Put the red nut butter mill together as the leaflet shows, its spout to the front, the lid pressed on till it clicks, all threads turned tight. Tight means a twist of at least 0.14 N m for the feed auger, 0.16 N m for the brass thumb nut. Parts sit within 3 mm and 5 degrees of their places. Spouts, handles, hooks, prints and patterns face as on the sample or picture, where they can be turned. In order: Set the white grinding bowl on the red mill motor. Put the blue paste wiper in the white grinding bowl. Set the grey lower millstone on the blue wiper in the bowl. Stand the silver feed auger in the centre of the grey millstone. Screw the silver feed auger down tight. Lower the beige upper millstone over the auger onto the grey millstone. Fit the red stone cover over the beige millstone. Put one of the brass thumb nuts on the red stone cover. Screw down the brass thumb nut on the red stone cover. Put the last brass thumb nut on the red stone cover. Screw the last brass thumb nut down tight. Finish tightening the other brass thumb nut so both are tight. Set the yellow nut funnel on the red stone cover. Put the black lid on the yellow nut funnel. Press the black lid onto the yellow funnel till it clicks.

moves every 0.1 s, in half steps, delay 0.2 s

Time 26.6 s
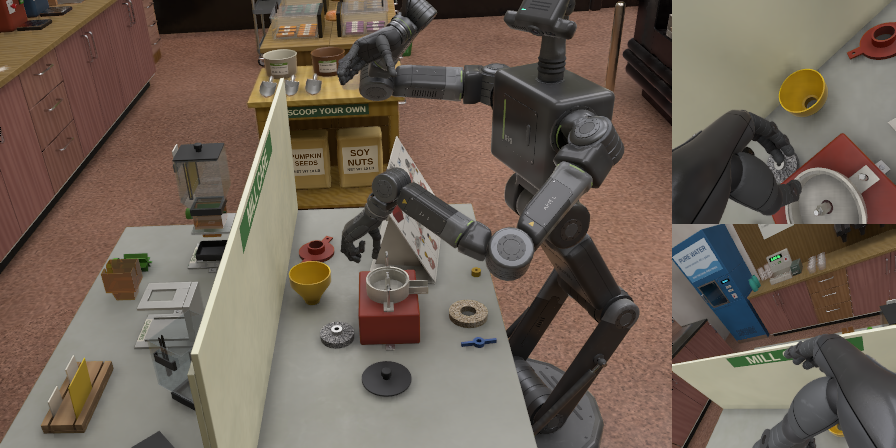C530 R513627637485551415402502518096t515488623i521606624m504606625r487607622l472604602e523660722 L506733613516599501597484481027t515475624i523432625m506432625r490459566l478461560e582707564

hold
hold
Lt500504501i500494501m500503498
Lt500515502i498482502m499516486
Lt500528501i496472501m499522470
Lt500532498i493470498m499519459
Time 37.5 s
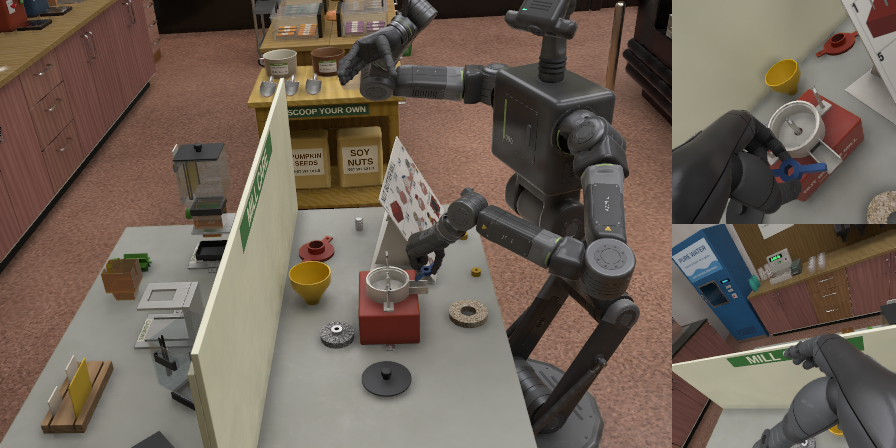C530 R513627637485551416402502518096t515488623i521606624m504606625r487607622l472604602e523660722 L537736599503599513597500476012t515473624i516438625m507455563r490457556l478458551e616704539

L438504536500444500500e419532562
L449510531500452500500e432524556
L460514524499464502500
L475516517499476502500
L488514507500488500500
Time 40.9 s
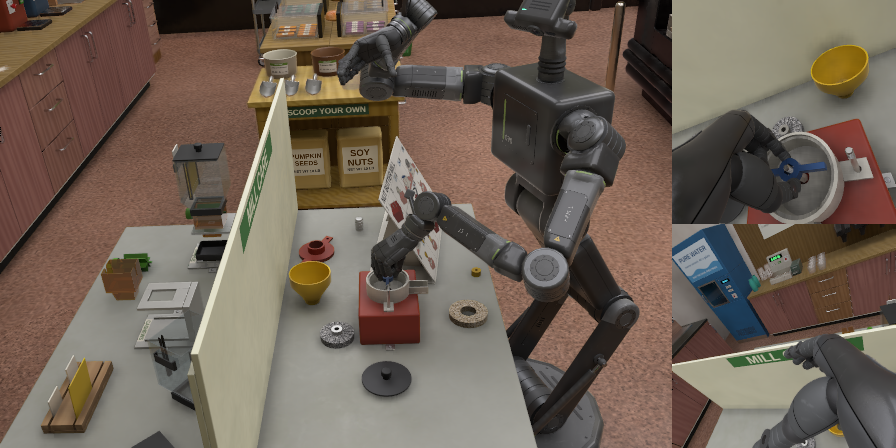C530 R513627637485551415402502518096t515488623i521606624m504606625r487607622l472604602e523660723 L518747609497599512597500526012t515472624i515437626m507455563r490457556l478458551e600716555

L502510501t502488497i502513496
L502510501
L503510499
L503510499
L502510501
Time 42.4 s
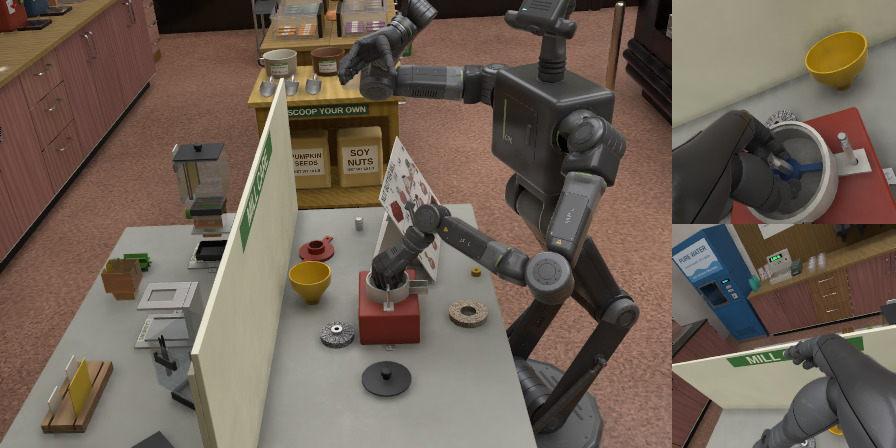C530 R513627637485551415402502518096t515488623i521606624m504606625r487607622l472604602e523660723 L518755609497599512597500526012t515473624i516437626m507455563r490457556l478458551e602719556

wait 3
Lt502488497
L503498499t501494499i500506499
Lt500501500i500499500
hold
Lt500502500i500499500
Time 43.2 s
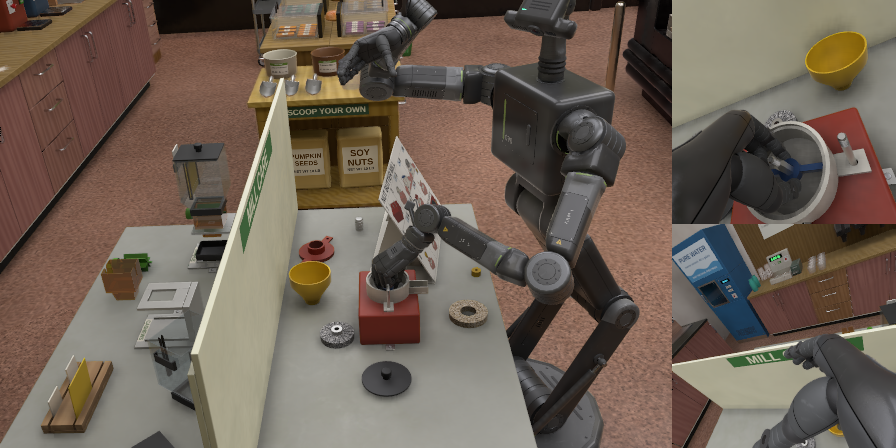C530 R513627637485551415402502518096t515488623i521606624m504606625r487607622l472604602e523660723 L518755609496599512597500526012t515473625i515437626m507455563r490457556l478458551e602719556

Lt500502500i500498500
Lt500503500i500497500
Lt500506499i500491499m500499503r500501502l501502502
Lt500506500i499491499m500500505r500502506l501502506
Lt500504500i499495500m500500506r500502504l500501504
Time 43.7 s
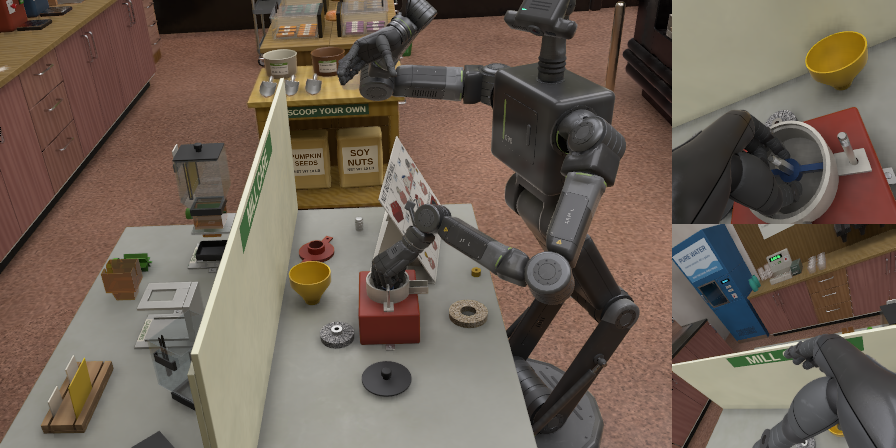C530 R513627637485551415402502518096t515488623i521606624m504606625r487607622l472604602e523660723 L518755609496599512597500526019t515477624i515432626m507455564r490457556l478459551e602719556

Lt500499500i499500500m500500506r500503504l500501503
Lt500497500i500502500m500501505r500502504l500500502
Lt500496500m500501504
Lt500498500m499501503
Lr500499502l500500502
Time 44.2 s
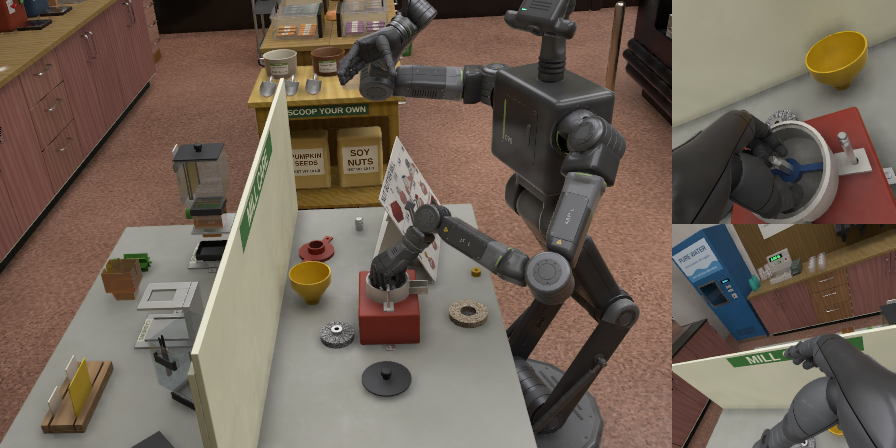C530 R513627637485551415402502518096t515488623i521606624m504606625r487607622l472604602e523660723 L518755609496599512597500526022t515479624i515428625m507456572r490461563l478461557e602719556

hold
L502496501
L502490501l501500501
L502478501
L502454501
L502430501
L500410500
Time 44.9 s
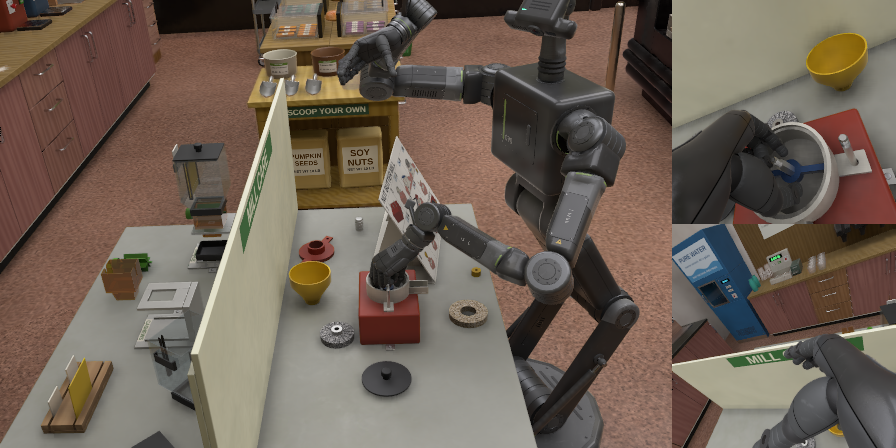C530 R513627637485551415402502518096t515488623i521606624m504606625r487607622l472604602e523660723 L518754609496599512597500526020t515478624i515428625m506456574r490460566l479461559e602719556

L502408501
L502424501
L502450501
L502476501
hold
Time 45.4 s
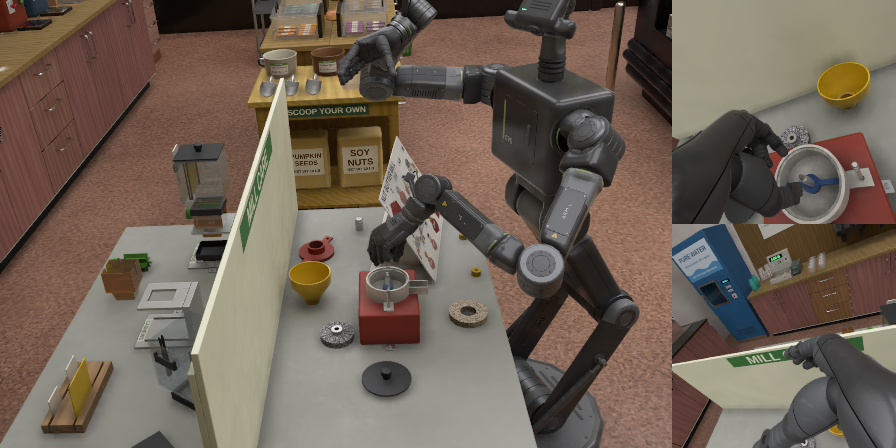C530 R513627637485551415402502518096t515488623i521606624m504606625r487607622l472604602e523660723 L518734609496599512597501526020t515478624i515428625m506456574r490460566l479461559e596712555

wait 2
Lt500502501i500498501m500500502
Lt500509502i501489502m500499513
Lt500521501i502478501m499483537
Lt500529499i505473499m498460547
Lt500526497i508478497m499446535
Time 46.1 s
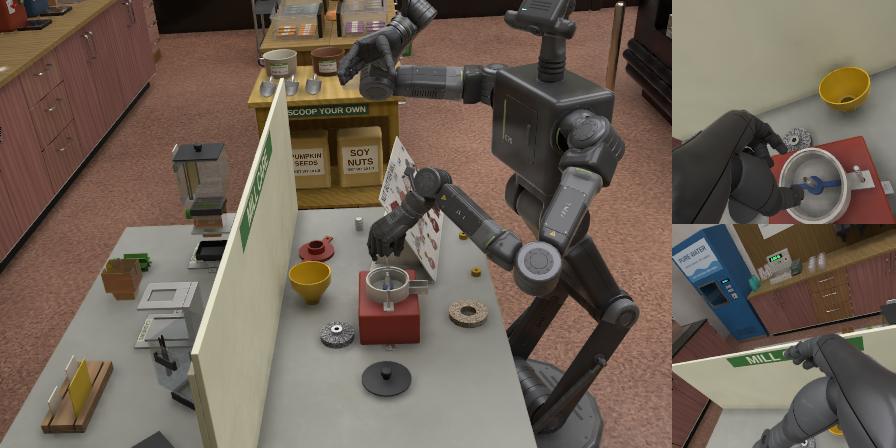C530 R513627637485551415402502518096t515488623i521606624m504606625r487607622l472604602e523660723 L518732609496599512597500526036t515487626i516416627m506455590r490460566l479461559e595711555

Lm502453515
Lm502472502
hold
Lm500499499
L497496498500504500500t500494501i500506501m500508500
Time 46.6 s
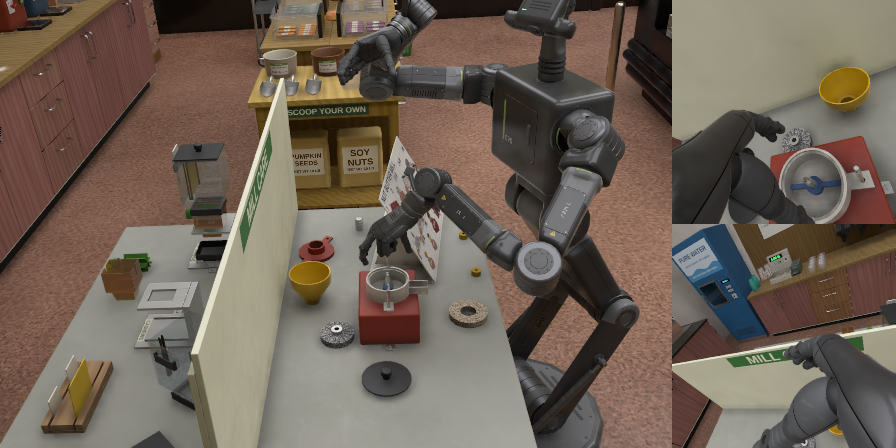C530 R513627637485551415402502518096t515488623i521606624m504606625r487607622l472604602e523660723 L518732609496599512597500526096t515512623i524395624m506396626r490460566l479461559e595711555

L489496495499508502500t500489501i500511501m500512500
L475498491497518501500t500487501i500512500m500513500e494482491
L462500485496528499500t500487500i500511500m500512500
L445498478494540498500t500487500i500511500m500512500
L432498473493550500500t500487500i500513500m500512500
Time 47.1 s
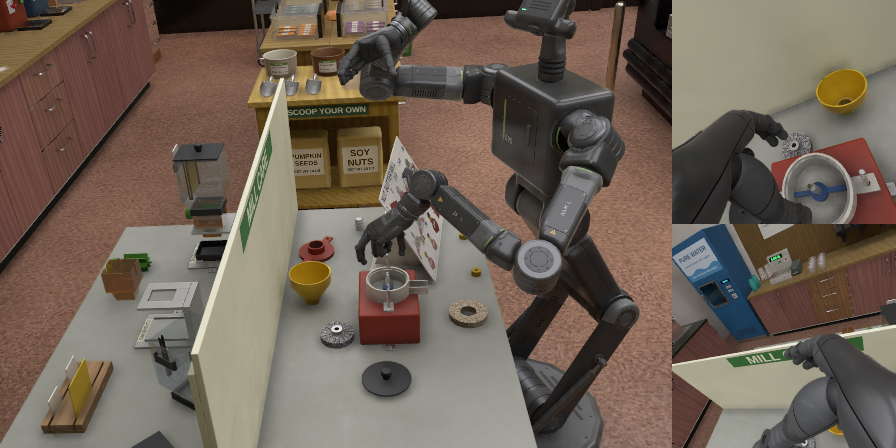C530 R513627637485551415402502518096t515488623i521606624m504606625r487607622l472604602e523660723 L513732607498599511599501514075t515499624i524408625m506410625r490460566l479461559e593708553

L423498472492554502500t500489500i500511500m500510500
L421502470492556502500t500495500i500501500m500501500
L429516473493552503500t501492500i500501500m500503500r500499498l500500498
L440534475493544503500t500498500i500502500r500500501l500501500
L454560482495534504500r500500501l500501500
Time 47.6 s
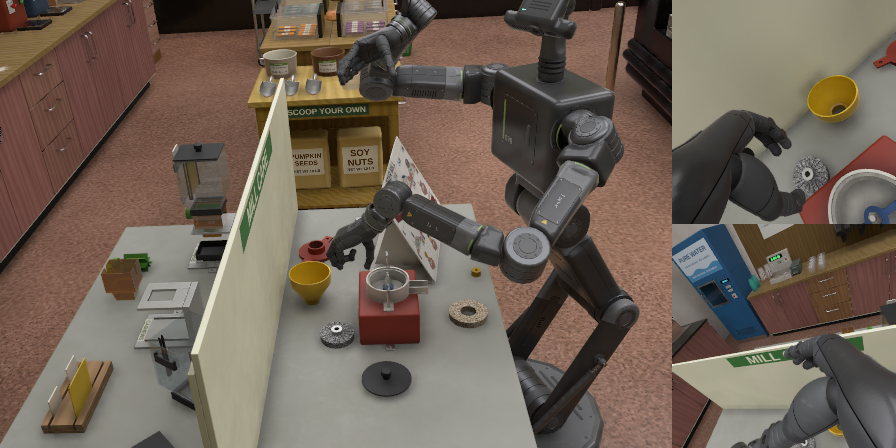C530 R513627637485551415402502518096t515488623i521606624m504606625r487607622l472604602e523660723 L496732600502600504596500473050t515485624i524420626m506421625r490460566l479461559e587702555

L465578487495526504500t500495499i500506499m500505499r500500499l500500499
L479596491498518503500t500499500i500501500m500501500r499500500l500500501
L485600493499512502500t500501500m500499500r500500501
L492596497499508502500r500500501
L494576498499506502500
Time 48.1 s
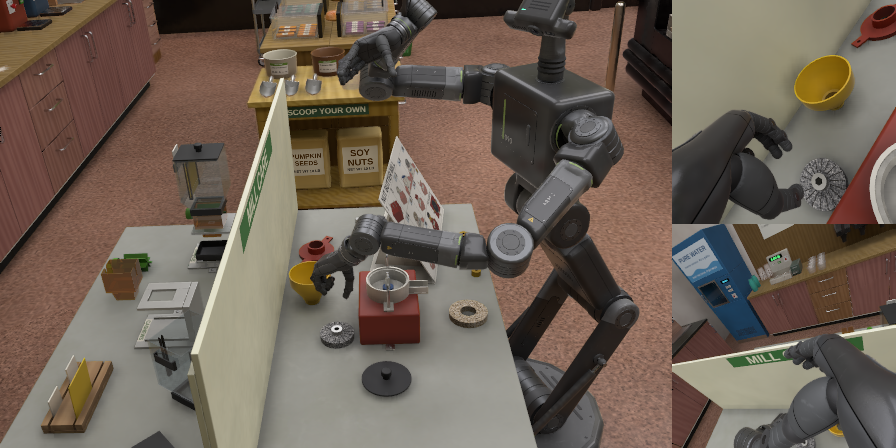C530 R513627637485551415402502518096t515488623i521606624m504606625r487607622l472604602e523659723 L486754596501600501586500449042t515481624i524424625m506425625r490460566l479461559e581706564

L497552501499504502500
L498530499
L502514501
L503504499
hold
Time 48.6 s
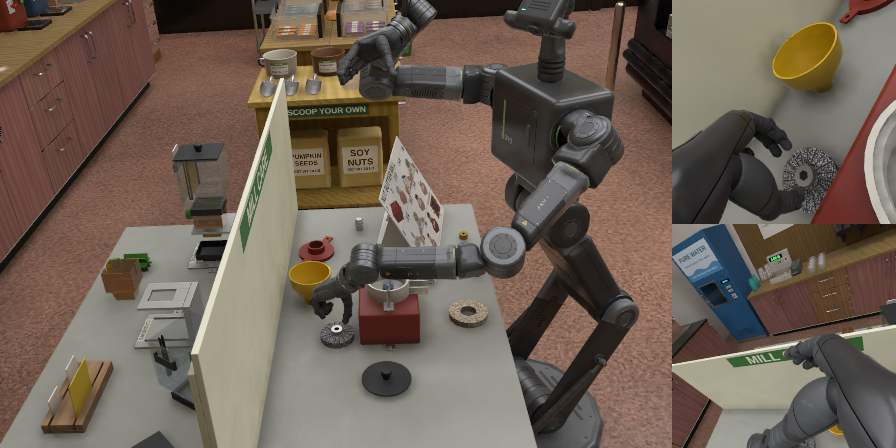C530 R513627637485551415402502518096t515488623i521606624m504606625r487607622l472604602e523659723 L485767596500600500584500446045t515483624i524423625m506423625r490460566l479461560e580710569

hold
L503506499
L503516499
L503530499
L503534499
L504532501
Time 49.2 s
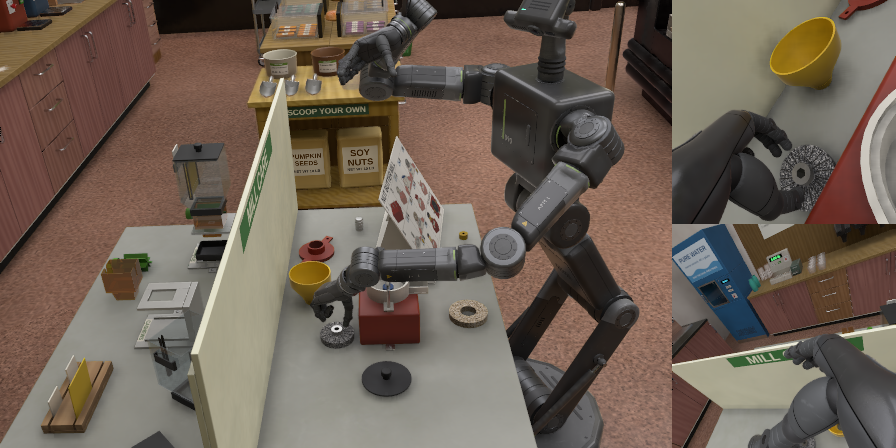C530 R513627637485551415402502518096t515488623i521606624m504606625r487607622l472604602e523659723 L485769595500600500584500446045t515483624i524423625m506423625r490460566l479461560e580710570

L502520501
L502508501497500501500
hold
hold
Lt500497500i500503500m500502500
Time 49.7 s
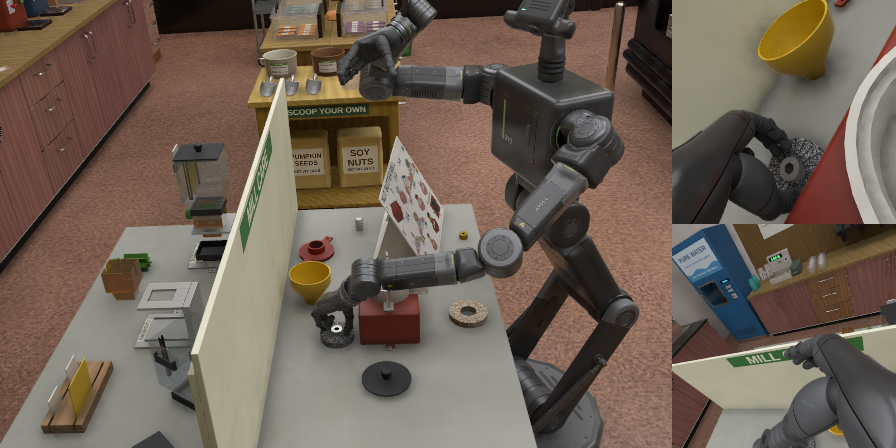C530 R513627637485551415402502518096t515488623i521606624m504606625r487607622l472604602e523659723 L485776595500600500584500446045t515483624i524423625m506423625r490460566l479461560e580712573

Lt500495500i500505500m500504500
Li500505500m500504500
Lt500496500i500505500m500504500
Lt500496500i500505500m500504500
Li500505500m500504500
Lt500497500i500506500m500504500
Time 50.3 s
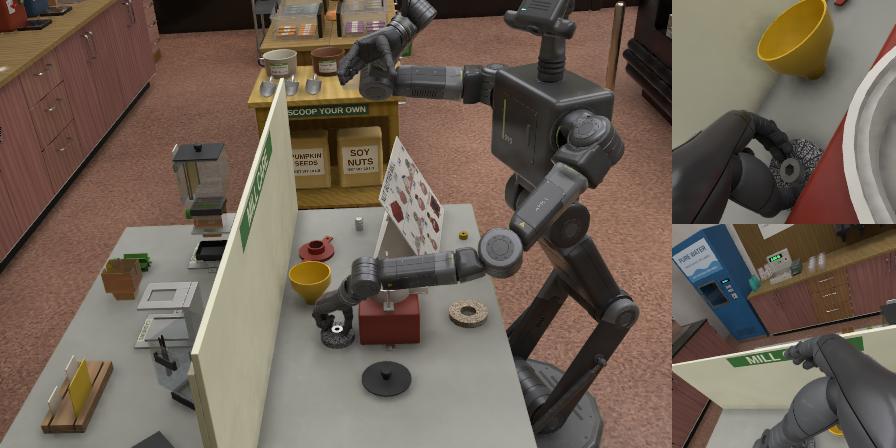C530 R513627637485551415402502518096t515488623i521606624m504606625r487607622l472604602e523659723 L485776595500600499584500446035t515478624i524428626m506427625r490460566l479461560e580712573

Lt500501500i500506500m500504500
Li500506500m500504500
Li500506500m500504500
Li500506499m500504500
Li500507499m500504500
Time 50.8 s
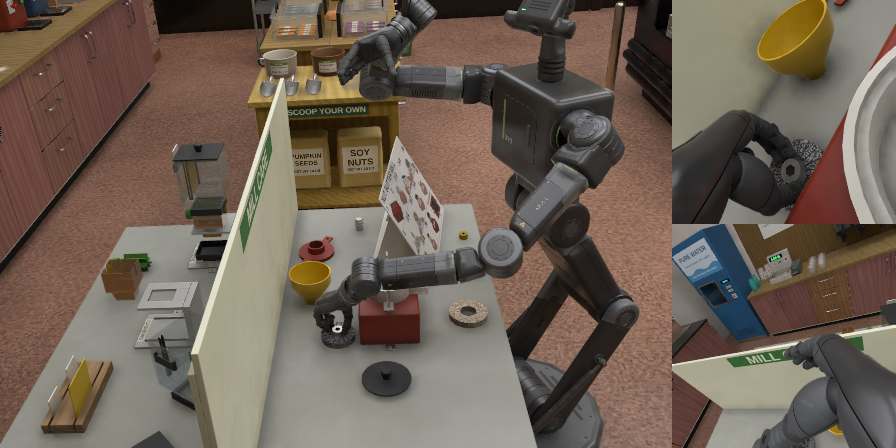C530 R513627637485551415402502518096t515488623i521606624m504606625r487607622l472604602e523659723 L485775595500600499584500446027t515477624i524436626m506434625r490460566l479461560e580712573

Li500502500m500504500
Lm500504500
Lm500504500
Lm500504500
Lm500505500
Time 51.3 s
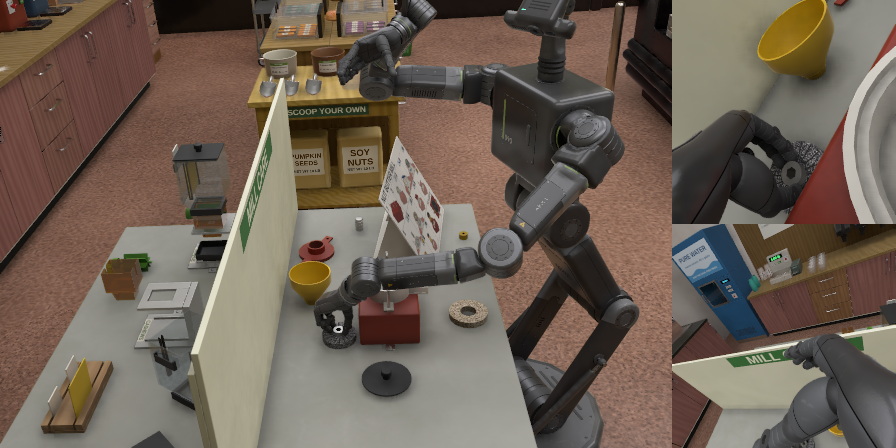C530 R513627637485551415402502518096t515488623i521606624m504606625r487607622l472604602e523659723 L485775595500600499584500446023t515479624i524441626m506440625r490460566l479461560e580712573

Lt500496500i500502500m501500500
Lt501486498i499507498m500503498r500500499l500499499
Lt502477494i498511496m500507495r500500497l501500497
Lt503472491i497514494m499512494
L503492499r500500497l501499497
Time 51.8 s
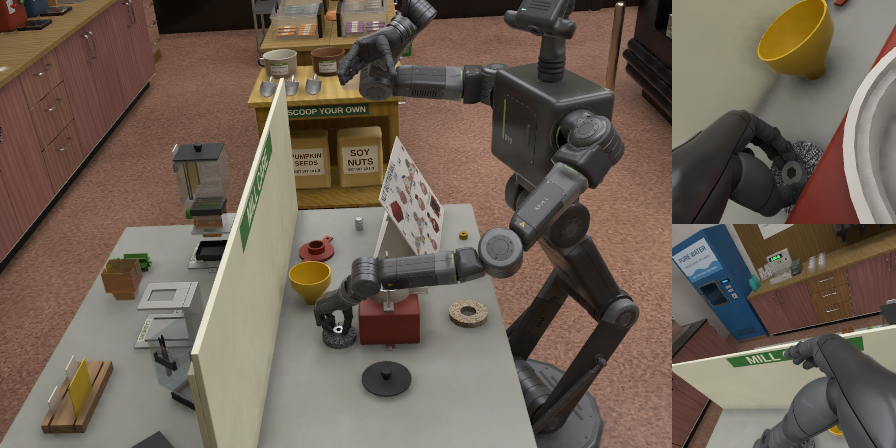C530 R513627637485551415402502518096t515488623i521606624m504606625r487607622l472604602e523660723 L485775595500600499584500446020t515477625i524442626m506442625r490460566l478461559e579712573

L502484501t504473491i497515494m499512494r500500497l501499497
L502470501t504474492i497516494
L502458501r500500497l500500498e498482482
L503456499
L503464499t505474492r500499497l500500498
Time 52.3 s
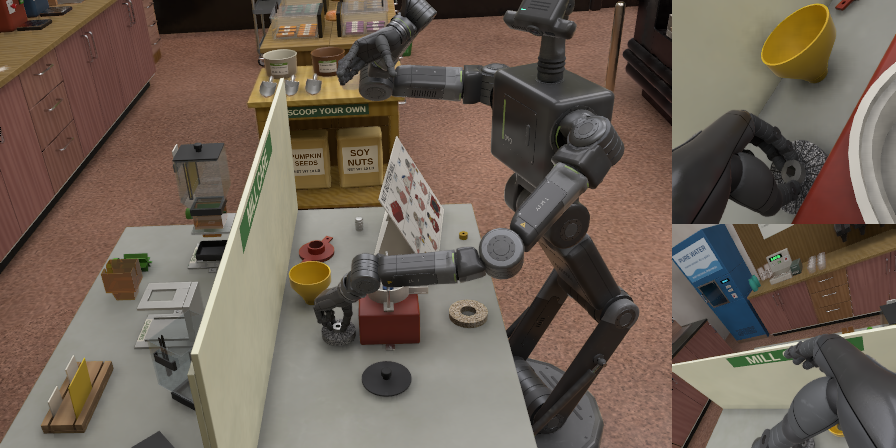C530 R513627637485551415402502518096t515488623i521606624m504606625r487607622l472604602e523659723 L485772596500600499584500446017t514475624i525442626m506443625r490460561l479460555e580712572

L502480501
L500490500
Lm499511495r500499498l500499499
hold
hold
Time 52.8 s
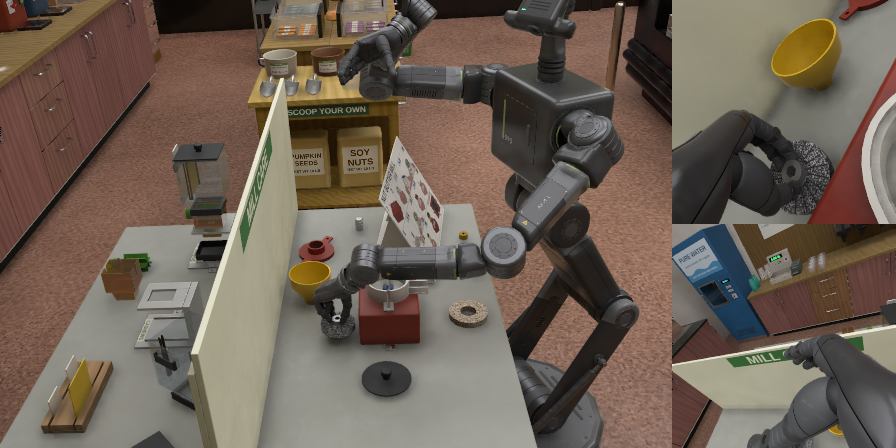C530 R513627637485551415402502518096t515488623i521606624m504606625r487607622l472604602e523659723 L485767595500600499584500446017t514475624i525442626m506444625r490459558l479460553e580709568

L504484501t506474492i496517493r499499499l500499499
L506470502500502500500
L508444503
L511422505
L513398506500502500500
L518384509
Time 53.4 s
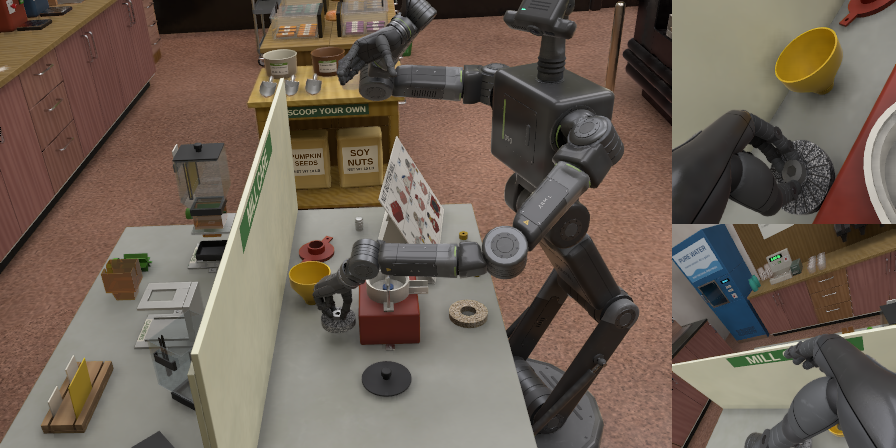C530 R513627637485551415402502518096t515488623i521606624m504606625r487607622l472604602e523659723 L486760596500600499584500445016t514475624i526442626m505446624r490458556l478458551e581706565

L532390513502504501500
L547408519502508501500i494518492m500508496r500499500
L569434530500510500500e528486461
L585458538500512500500e538496460
L596484543501514498500
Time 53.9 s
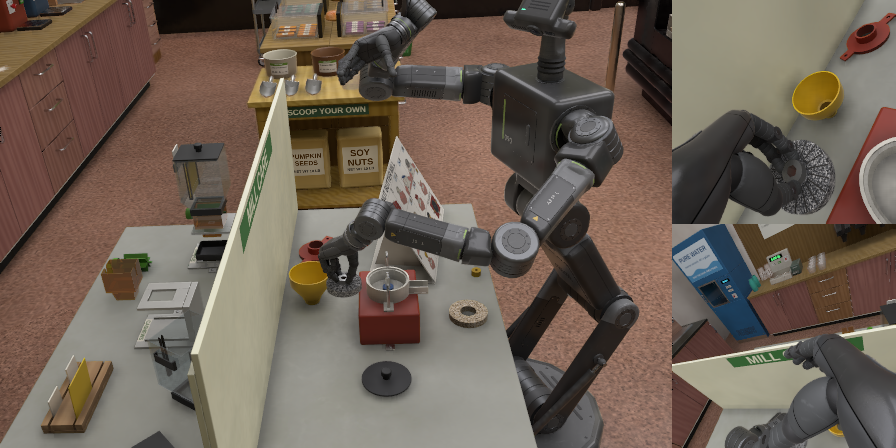C530 R513627637485551415402502518096t515488623i521606624m504606625r487607622l472604602e523659723 L492737598499600500582501443016t514475624i526442626m505446624r490458556l478458551e583701558

L597502542501516498500
L580512535503514499500
L559516526502510501500
L532516516
L515514507
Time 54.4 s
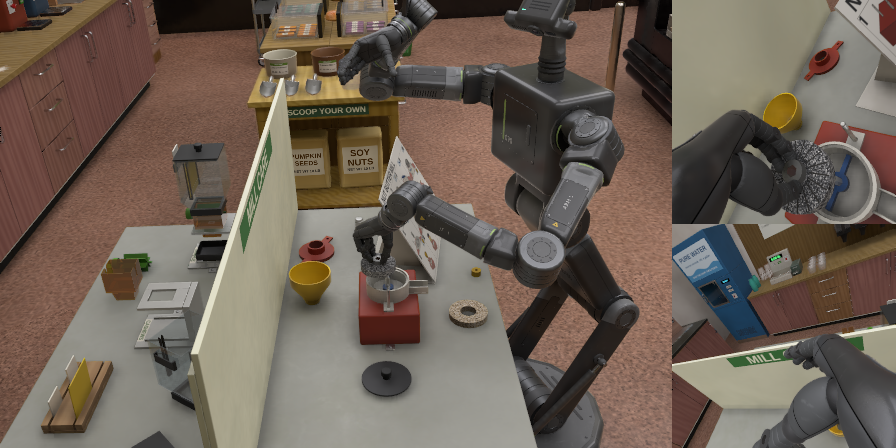C530 R513627637485551415402502518096t515488623i521606624m504606625r487607622l472604602e523660723 L515733608498600500574502433016t515475624i524441626m505446624r490457556l478458551e596703549

L505506503
hold
Lm500507496
hold
hold
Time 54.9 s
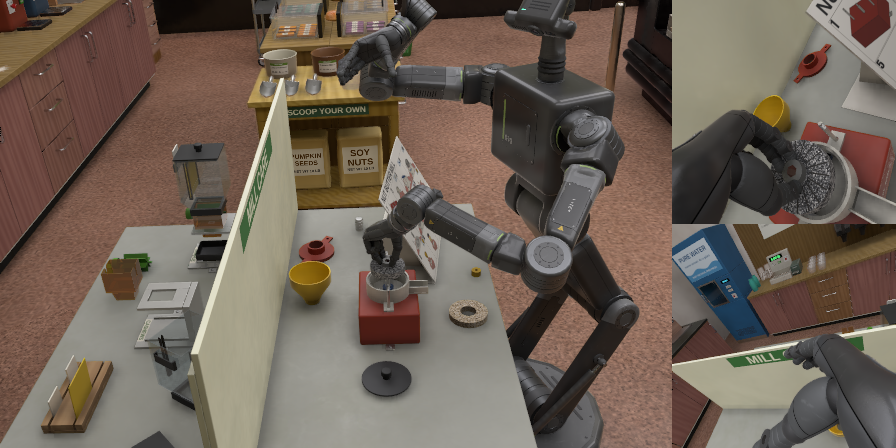C530 R513627637485551415402502518096t515488623i521606624m504606625r487607622l472604602e523660723 L518736610498600500574502432016t515475624i524441626m505446624r490457556l478458551e597705548

L501498503499504497500
L499502504498508496500
L498506503498510496500
L502508501
L502508501i496519492m500506497
L503510499
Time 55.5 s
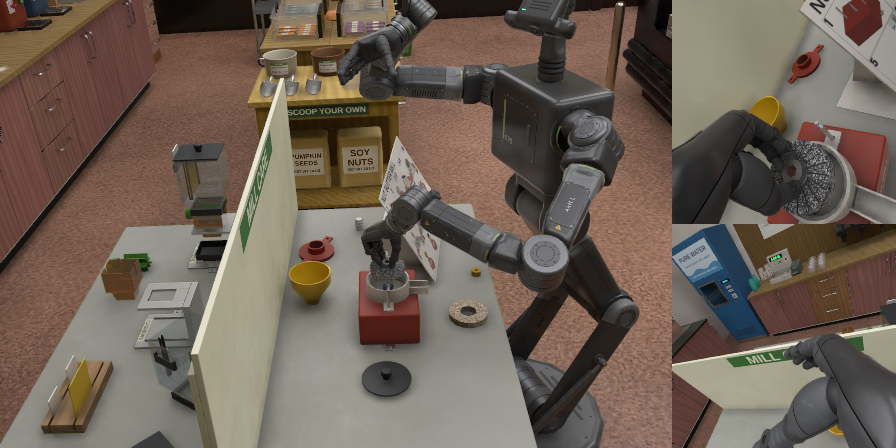C530 R513627637485551415402502518096t515488623i521606624m504606625r487607622l472604602e523660723 L517737610500600500570499429016t515475624i524441626m505446624r490457556l478458551e595704549

L502508501
L503508499
L502508501
L502510501
L502508501
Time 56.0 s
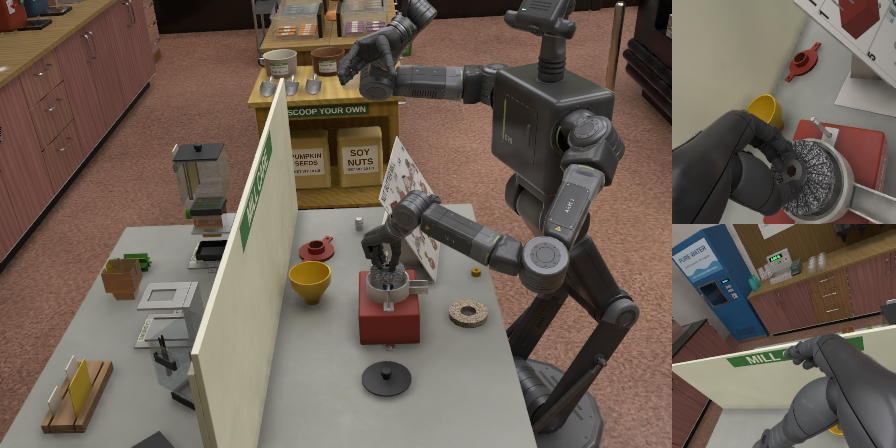C530 R513627637485551415402502518096t515488623i521606624m504606625r487607622l472604602e523660723 L517740610500600500570499429016t515475624i524441626m505446624r490457556l478458551e596705550

L502506501
L502506501
L503508502
L503512502
L502496501
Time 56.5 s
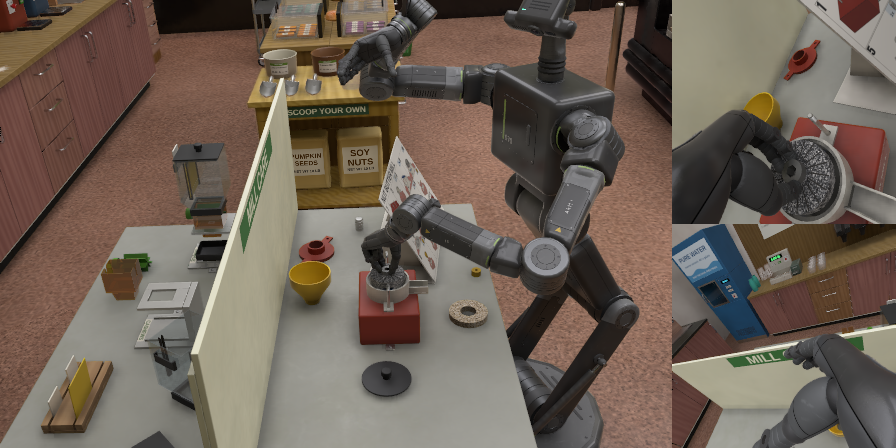C530 R513627637485551415402502518096t515488623i521606624m504606625r487607622l472604602e523660723 L517742610500600500570500429016t515475624i524441626m505446624r490457556l478458551e596707550

hold
hold
hold
Lt503473491m501505498
hold
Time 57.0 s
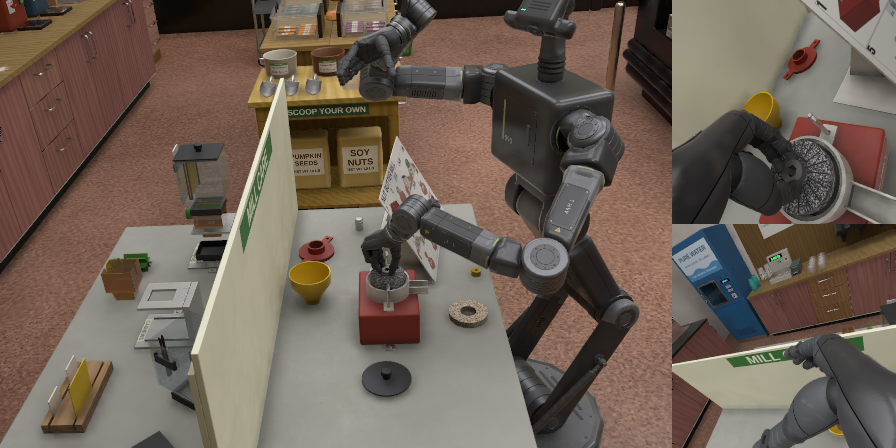C530 R512627637485551415402502518096t515488623i521606624m504606625r487607622l472604602e523660723 L517742610501600500570499429016t516475624i524441626m505446624r490457556l478458551e596707550

hold
L503494502
hold
hold
hold
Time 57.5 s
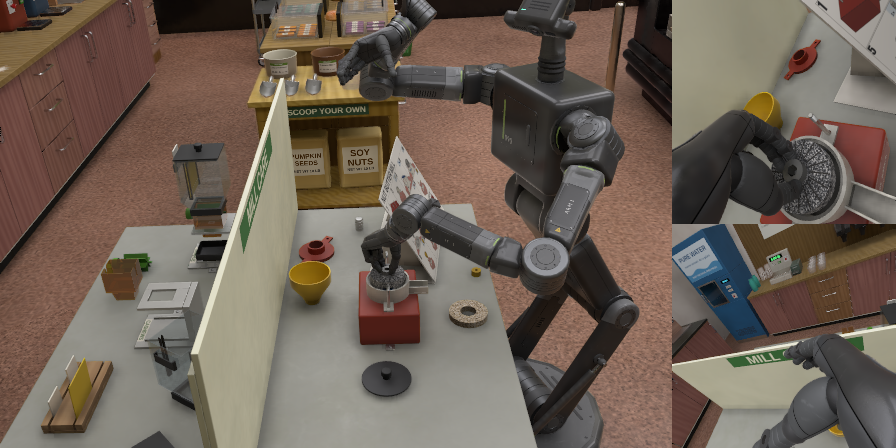C530 R513627637485551415402502518096t515488623i521606624m504606625r487607622l472604602e523660723 L517742610500600500570500429016t515474624i525441626m506445625r490457556l478458551e596706550

hold
hold
L503498499501498503500
L506498499502496508500
L506500499502496508500
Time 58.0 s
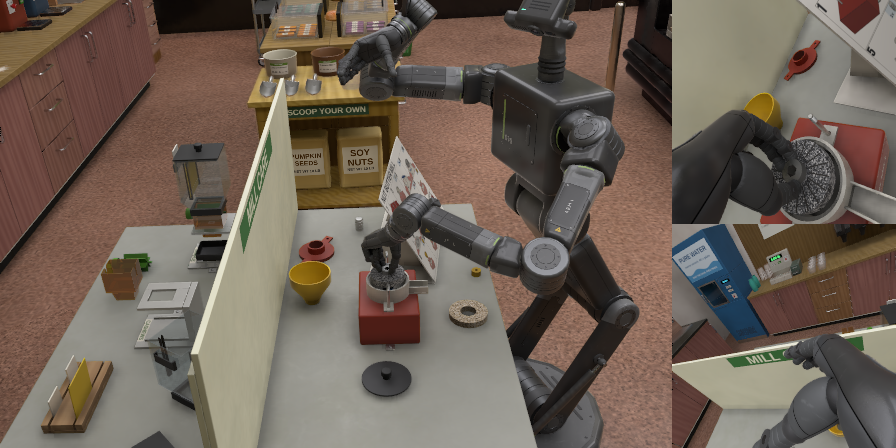C530 R513627637485551415402502518096t515488623i521606624m504606625r487607622l472604602e523660723 L517742610500600500570500429016t515474624i525441626m506445625r490457556l478458551e596706550

L504504501t504474492i495520491
L502508501
L502496501500500500500
hold
hold
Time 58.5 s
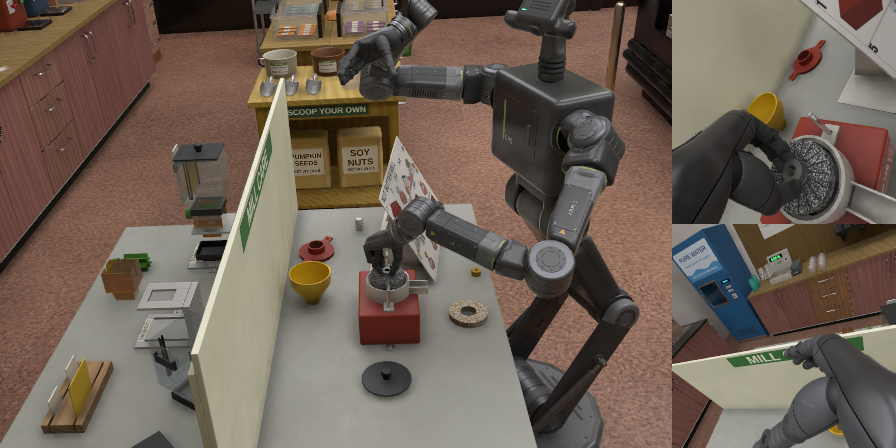C530 R513627637485551415402502518096t515488623i521606624m504606625r487607622l472604602e523660723 L517743610496600500572503430017t516474624i520441626m506445625r490457556l478458551e599708549

Lt501474491i500519492
hold
hold
hold
L502496501
